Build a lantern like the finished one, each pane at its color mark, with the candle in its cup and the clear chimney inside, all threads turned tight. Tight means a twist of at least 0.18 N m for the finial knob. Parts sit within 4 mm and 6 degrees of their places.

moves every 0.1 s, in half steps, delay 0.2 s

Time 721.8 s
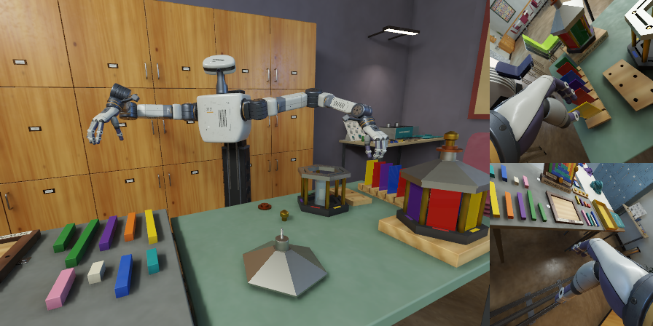C513 R355524493500600500465500406096t515488623i521606624m504606625r487607622l472604602e330492590 L640554505500600500474500597022t515471624i523435625m506435625r490460566l478461559e598483597

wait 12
L500506500t500495500i500504500m500505500
L500512500
L501516499i500504500m500505500
L503516500t500496500i500504500m500505500
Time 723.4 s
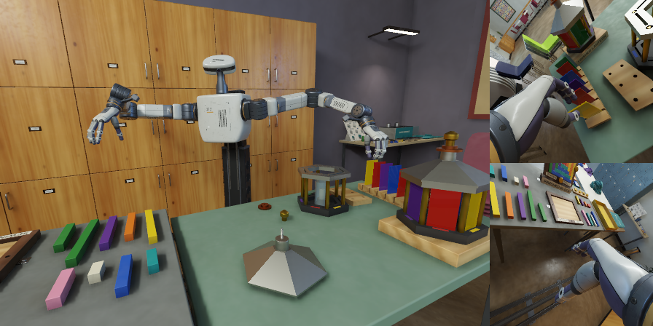C513 R355524493500600500465500406096t515488623i521606624m504606625r487607622l472604602e330492590 L640554505500600500474500597017t515469624i524437625m506437625r490460566l478461559e598483597

L501516501t500497500i500504500m500505500
L501514501t500497500i500504500m500505500
L500508500497500500500t500496500i500505500m500505500
Lt500496500i500505500m500505500
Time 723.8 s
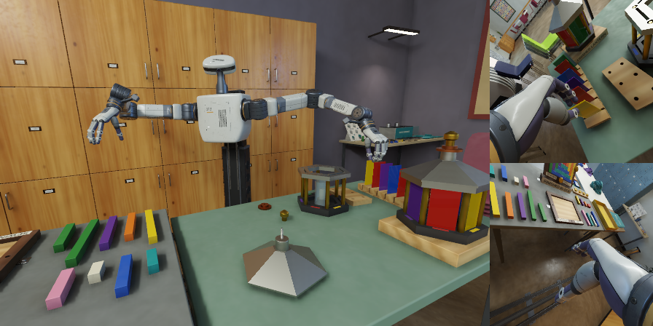C513 R355524493500600500465500406096t515488623i521606624m504606625r487607622l472604602e330492590 L640558505500600501474499597007t515465624i524442625m506443625r490460566l478461559e598485597

Lt500496500i500505500m500504500
Lt500499500i500501500m500501499
Lt501493498i499502499m500503498r500500499l500500499
Lt501487496i499504498m499506497r500500497l501500497
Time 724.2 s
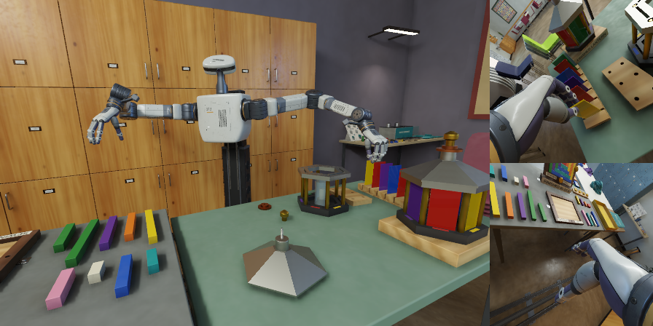C513 R355524493500600500465500406096t515488623i521606624m504606625r487607622l472604602e330492590 L640558505500600499474501597001t515463625i524446626m506447626r490460566l478461559e598485597

Lt502485494i499506497m499507496
L500494500r500500497
L500470500t501486495i498507498m500509496r500500497l501499498
L500440500l501499498
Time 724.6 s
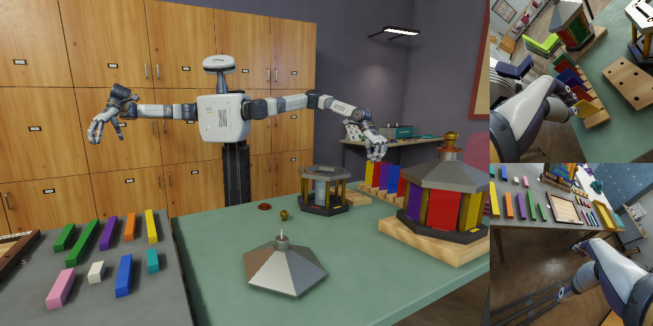C513 R355524493500600500465500406096t515488623i521606624m504606625r487607622l472604602e330492590 L640558505500600499474501597000t515461624i524447625m506447625r490460563l479461557e598485597

L496410498r500500497l500500498
L492394494m499508496r500500497l500500498
L480390483500498500500
L465398470500496500500r500499497l500499498
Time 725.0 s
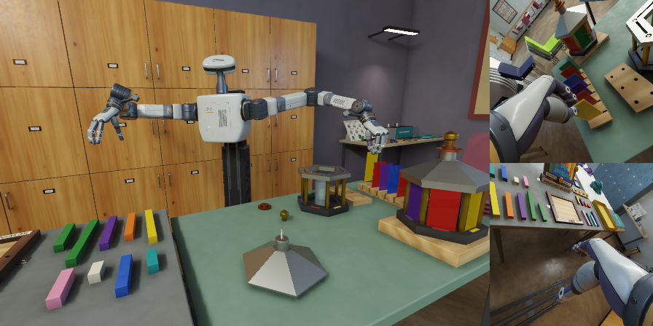C513 R355523493500600500465500406096t515488623i521606624m504606625r487607622l472604602e330492590 L640543505500600499474501597000t515462624i523447626m507448626r490460560l479460554e597480599

L446418452500496500500
L431438438497494500500
L422460431497494500500i499506497r500499499l500499499
L416474425496492498500e490446456
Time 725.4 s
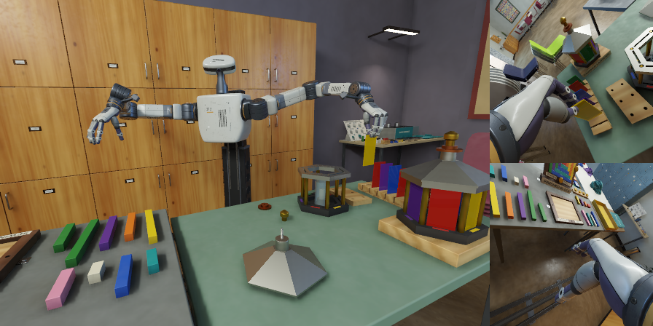C513 R355524493500600500465500406096t515488623i521606624m504606625r487607622l472604602e330492590 L631526497501600499471501596000t515462624i523447626m507448626r490459557l478459552e595470596

L415482423496492498500e490448447
L415484423496492498500r499499499e489452443
L413484424496492498500e491460439
L413484424497492500500e491468436
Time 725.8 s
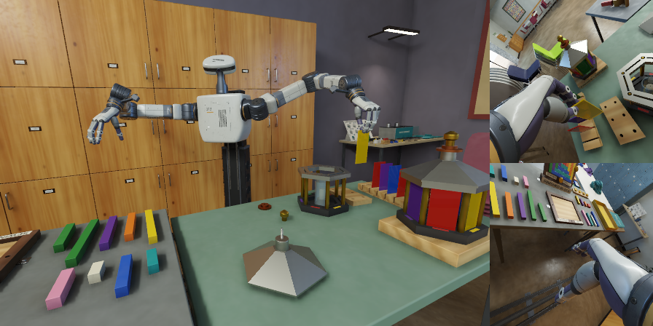C513 R355523493500600500465500406096t515488623i521606624m504606625r487607622l472604602e330492590 L614521482502600497466504594000t515462624i523447625m507448626r490458556l478459551e593460587

L412484423496492501500e490474431
L415484423494492500500
L415484423496492498500
L416482425496494498500
